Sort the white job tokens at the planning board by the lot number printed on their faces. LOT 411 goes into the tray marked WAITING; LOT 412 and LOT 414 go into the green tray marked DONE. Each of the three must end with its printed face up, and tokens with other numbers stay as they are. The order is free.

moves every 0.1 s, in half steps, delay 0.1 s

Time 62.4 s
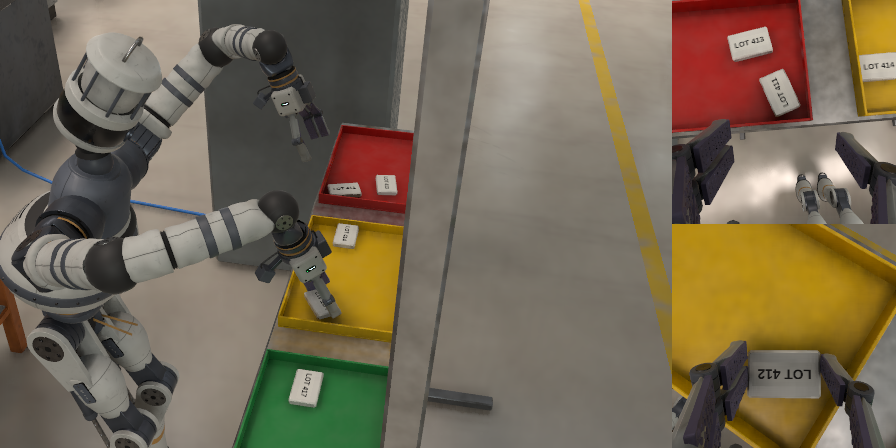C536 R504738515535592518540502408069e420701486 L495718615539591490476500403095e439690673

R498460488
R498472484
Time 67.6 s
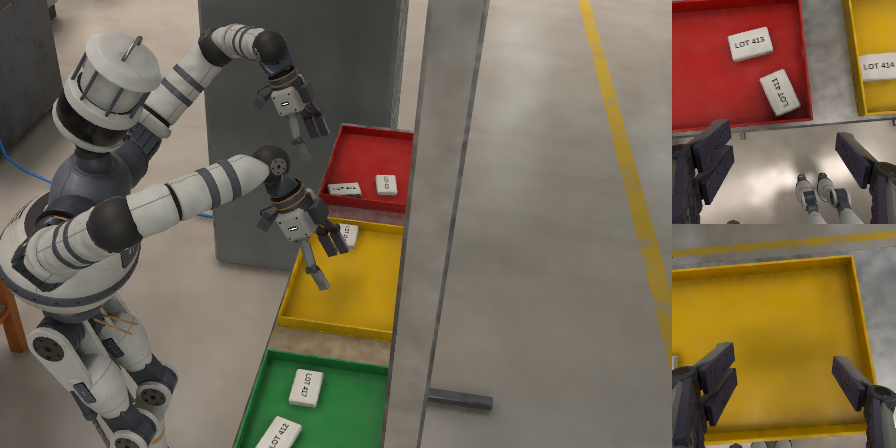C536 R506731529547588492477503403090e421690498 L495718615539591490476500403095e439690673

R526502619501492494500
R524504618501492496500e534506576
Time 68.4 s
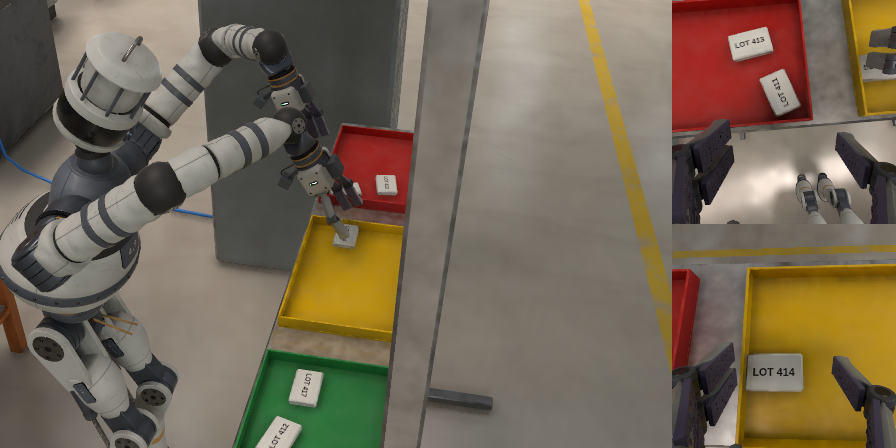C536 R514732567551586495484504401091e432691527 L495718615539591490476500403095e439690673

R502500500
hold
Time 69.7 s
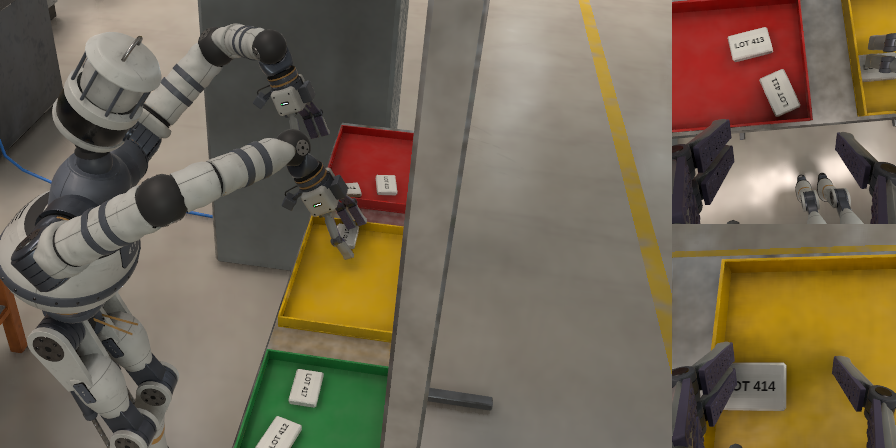C536 R517740560552585495483505401091e434694521 L495718615540591490475500403095e438690673

R513506468
R513506466
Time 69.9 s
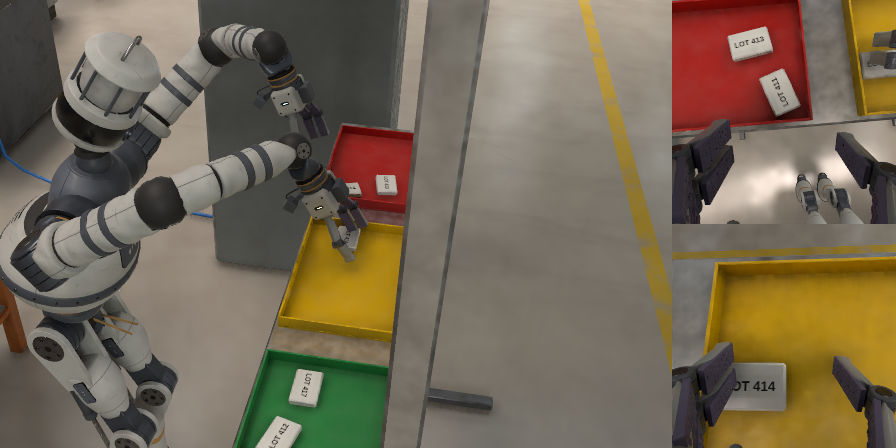C536 R518740558552585496484505401092e434695520 L495718615539591490475500403095e439690673

R510504472
R505492483
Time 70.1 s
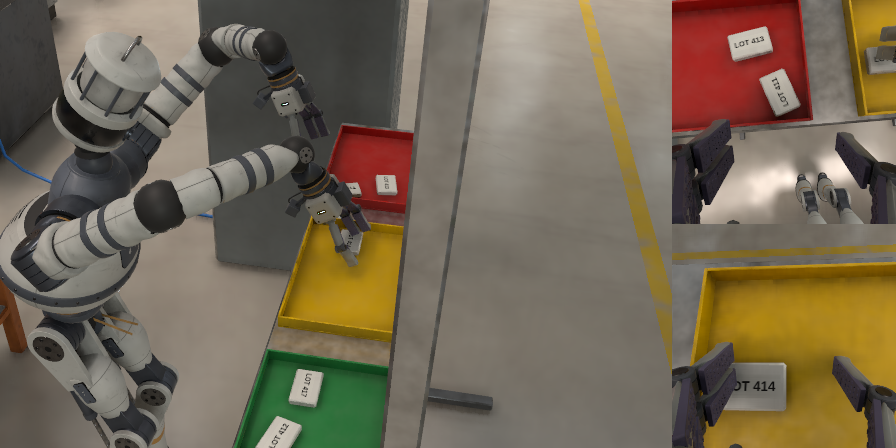C536 R519740554552585496484506402091e434695518 L495718615539591490475500403095e439690673

R501478496
R495462519
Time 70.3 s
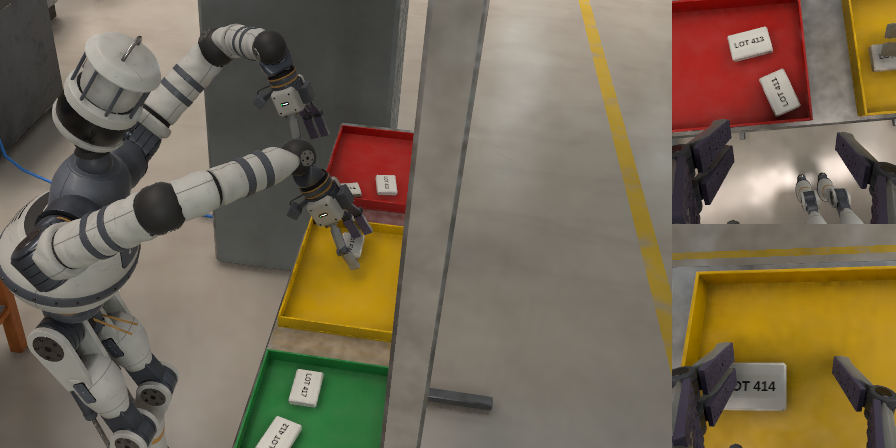C536 R519740552551586496484505401091e434695518 L495718615539591490475500403095e439690673

R488460538
R486470543
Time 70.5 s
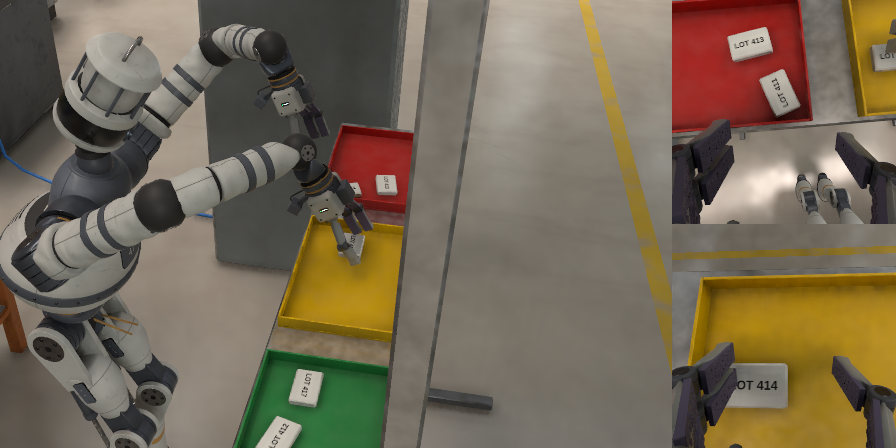C536 R519736554551586496484505401090e433694520 L496718614539591490476500403095e439690673

R491484536
R495494521
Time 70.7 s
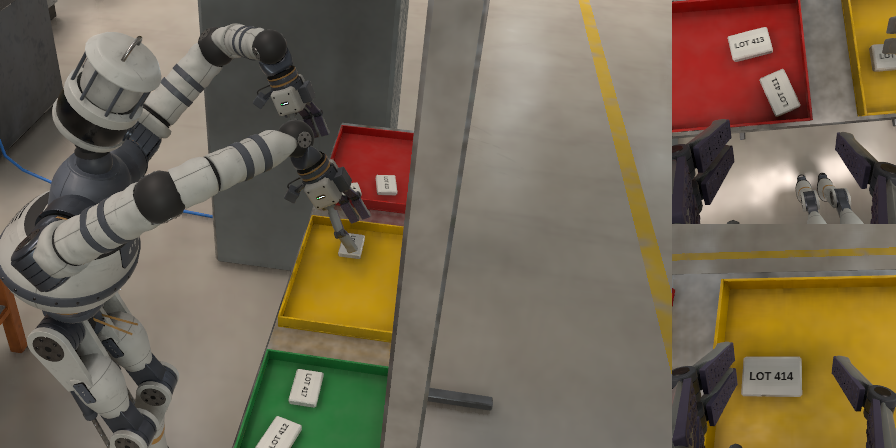C536 R518733558552586495484504401090e433693523 L495718615539591490476500403095e439690673

hold
hold
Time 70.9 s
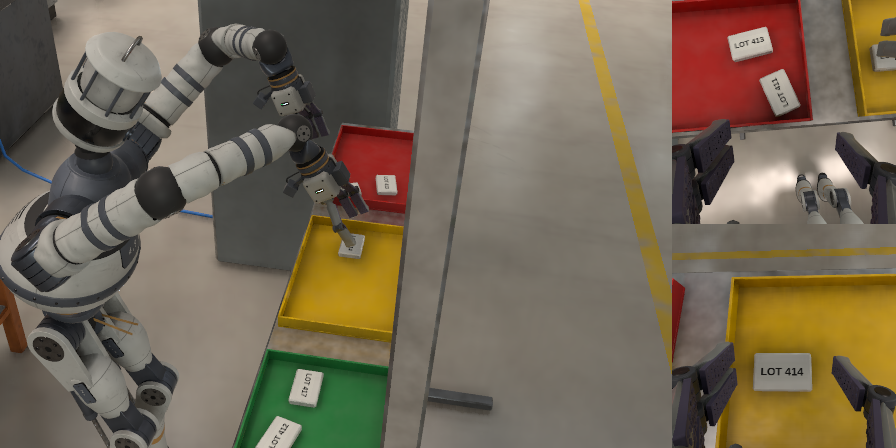C536 R517732561551586495483504401090e433692525 L495718615539591490476500403095e439690673

hold
R500512500
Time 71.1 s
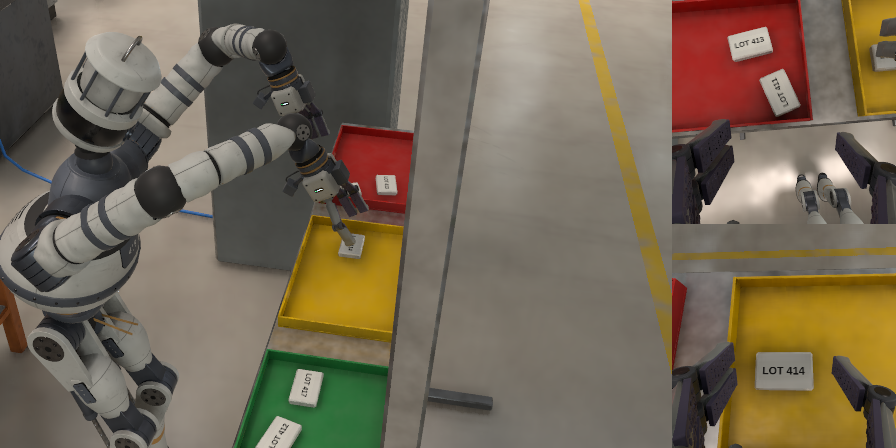C536 R517732561551586495483504401090e433692525 L495718615539591490476500403095e439690673

R498524502
R498534502e506510489
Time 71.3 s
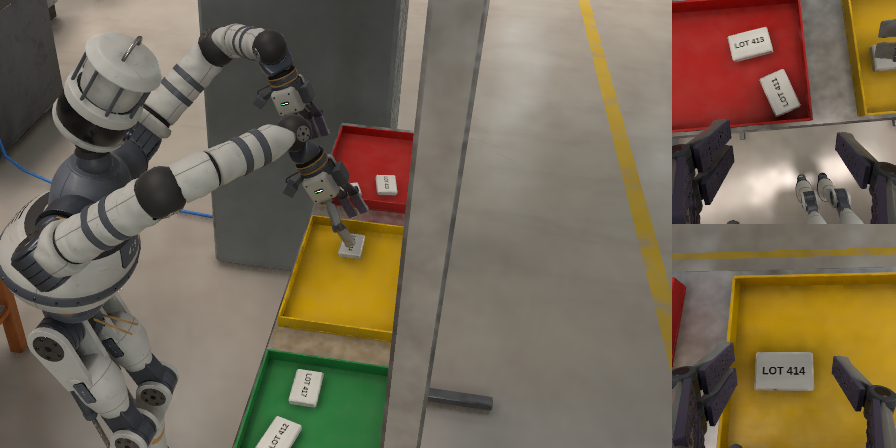C536 R517733561552586495484504401090e433692525 L495718615539591490475500403095e439690673

R498536500e508512487
R500534500
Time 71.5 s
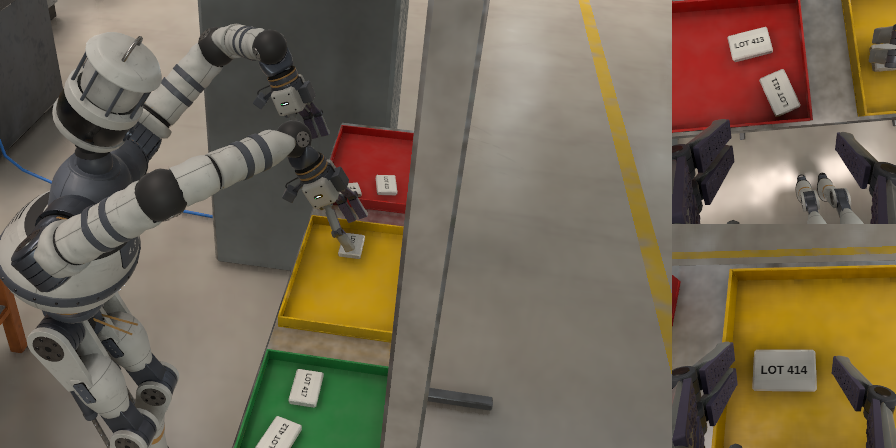C536 R517737561552586495483504401090e433693524 L495718615539591490475500403095e439690673

R500524500
R498516500
